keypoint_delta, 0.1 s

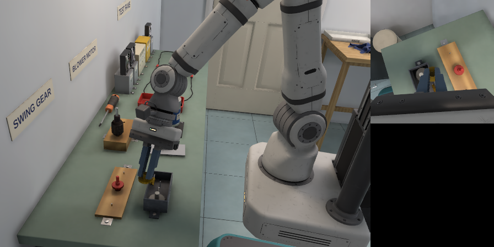R -57 500 602, -19 88 -44, -93 -1 37, 10. Camera 589, 4 51 86, 100 -7 0

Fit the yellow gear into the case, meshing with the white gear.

R526508512492500504511500496
